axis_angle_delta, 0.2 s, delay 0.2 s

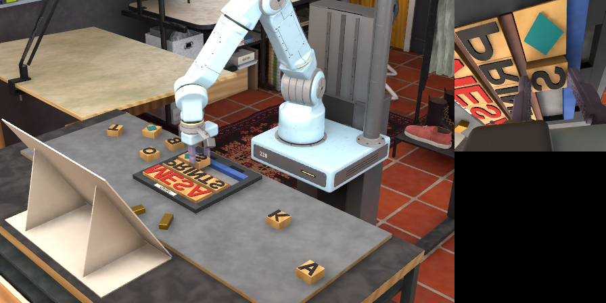R 491 -31 55, -1 1 -100, -100 0 1, 43. Base. Camera 1501 1130 855, -62 -64 -45, -71 70 -1

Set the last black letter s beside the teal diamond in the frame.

position: 0.0 -0.3 -1.2; gripper: 3.3
base: 0.0 0.0 0.0
